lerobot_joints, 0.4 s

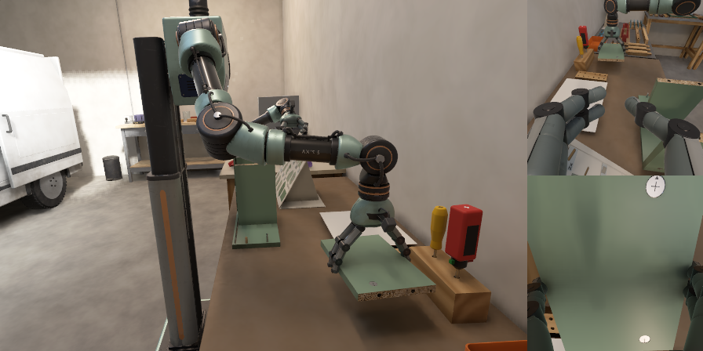R joints 8 45 72 44 -85 164, 432 -557 102, 0 0 -100, -100 -6 0, 126, tips 0 -82 141, 12 81 142, -12 81 142. L joints -6 5 122 73 -95 26, 378 34 311, 5 -93 -38, -100 -5 -1, 22, tips 0 20 145, 12 -18 147, -12 -19 147. Torso joints 818. Base. Camera 179 -1131 458, 5 97 -25, 100 -7 -4
{"right_j1.pos": 7.9, "right_j2.pos": 45.0, "right_j3.pos": 71.8, "right_j4.pos": 44.3, "right_j5.pos": -85.0, "right_j6.pos": 163.6, "right_grip.pos": 100, "right_thumb_x.pos": 0.0, "right_thumb_y.pos": -82.1, "right_thumb_z.pos": 141.2, "right_index_x.pos": 11.5, "right_index_y.pos": 81.1, "right_index_z.pos": 142.0, "right_middle_x.pos": -11.5, "right_middle_y.pos": 81.1, "right_middle_z.pos": 142.0, "left_j1.pos": -5.6, "left_j2.pos": 4.7, "left_j3.pos": 121.9, "left_j4.pos": 73.0, "left_j5.pos": -94.7, "left_j6.pos": 25.9, "left_grip.pos": 17, "left_thumb_x.pos": 0.0, "left_thumb_y.pos": 19.9, "left_thumb_z.pos": 145.3, "left_index_x.pos": 11.5, "left_index_y.pos": -18.3, "left_index_z.pos": 146.7, "left_middle_x.pos": -11.5, "left_middle_y.pos": -19.5, "left_middle_z.pos": 147.1, "t1.pos": 818.2, "forward.pos": 0.0, "left.pos": 0.0, "turn_left.pos": 0.0}

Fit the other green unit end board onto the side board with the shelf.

{"right_j1.pos": 6.8, "right_j2.pos": 49.1, "right_j3.pos": 77.3, "right_j4.pos": 48.5, "right_j5.pos": -88.6, "right_j6.pos": 166.8, "right_grip.pos": 100, "right_thumb_x.pos": 0.0, "right_thumb_y.pos": -45.5, "right_thumb_z.pos": 150.7, "right_index_x.pos": 11.5, "right_index_y.pos": 51.1, "right_index_z.pos": 151.0, "right_middle_x.pos": -11.5, "right_middle_y.pos": 52.1, "right_middle_z.pos": 150.8, "left_j1.pos": -5.6, "left_j2.pos": 4.7, "left_j3.pos": 121.9, "left_j4.pos": 73.0, "left_j5.pos": -94.6, "left_j6.pos": 25.9, "left_grip.pos": 18, "left_thumb_x.pos": 0.0, "left_thumb_y.pos": 19.8, "left_thumb_z.pos": 144.6, "left_index_x.pos": 11.5, "left_index_y.pos": -18.6, "left_index_z.pos": 146.8, "left_middle_x.pos": -11.5, "left_middle_y.pos": -19.3, "left_middle_z.pos": 146.7, "t1.pos": 818.3, "forward.pos": -0.1, "left.pos": -0.2, "turn_left.pos": 0.0}
